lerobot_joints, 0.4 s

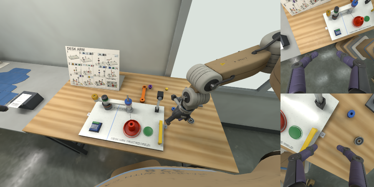R joints 99 39 -117 130 -67 -15 -99, 299 -251 921, 9 2 -100, 14 -99 -1, 53, tips 0 -35 146, 0 34 147. L joints 150 61 -118 115 -84 31 -166, 357 357 1189, 23 -19 -95, -64 -77 0, 50, tips 0 34 146, 0 -33 147. Torso joints 566. Base. Head -13 49. Camera 94 -16 1433, 64 -15 -75, -22 -98 0
{"right_j1.pos": 98.5, "right_j2.pos": 38.6, "right_j3.pos": -117.3, "right_j4.pos": 130.5, "right_j5.pos": -67.5, "right_j6.pos": -14.7, "right_j7.pos": -99.4, "right_grip.pos": 42, "right_thumb_x.pos": 0.0, "right_thumb_y.pos": -35.1, "right_thumb_z.pos": 146.3, "right_index_x.pos": 0.0, "right_index_y.pos": 34.4, "right_index_z.pos": 146.8, "left_j1.pos": 149.8, "left_j2.pos": 61.0, "left_j3.pos": -118.3, "left_j4.pos": 114.8, "left_j5.pos": -83.8, "left_j6.pos": 31.1, "left_j7.pos": -166.3, "left_grip.pos": 40, "left_thumb_x.pos": 0.0, "left_thumb_y.pos": 33.6, "left_thumb_z.pos": 146.0, "left_index_x.pos": 0.0, "left_index_y.pos": -33.0, "left_index_z.pos": 146.7, "t1.pos": 566.5, "forward.pos": 0.0, "left.pos": 0.0, "turn_left.pos": 0.0, "pan.pos": -12.7, "tilt.pos": 48.7}

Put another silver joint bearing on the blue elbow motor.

{"right_j1.pos": 98.1, "right_j2.pos": 57.9, "right_j3.pos": -123.4, "right_j4.pos": 117.9, "right_j5.pos": -63.3, "right_j6.pos": -9.7, "right_j7.pos": -122.0, "right_grip.pos": 43, "right_thumb_x.pos": 0.0, "right_thumb_y.pos": -35.3, "right_thumb_z.pos": 146.6, "right_index_x.pos": 0.0, "right_index_y.pos": 35.0, "right_index_z.pos": 146.9, "left_j1.pos": 149.7, "left_j2.pos": 61.0, "left_j3.pos": -118.4, "left_j4.pos": 114.8, "left_j5.pos": -83.8, "left_j6.pos": 30.9, "left_j7.pos": -166.3, "left_grip.pos": 40, "left_thumb_x.pos": 0.0, "left_thumb_y.pos": 34.3, "left_thumb_z.pos": 146.0, "left_index_x.pos": 0.0, "left_index_y.pos": -32.8, "left_index_z.pos": 146.8, "t1.pos": 567.0, "forward.pos": 0.0, "left.pos": 0.0, "turn_left.pos": 0.0, "pan.pos": -12.7, "tilt.pos": 48.7}
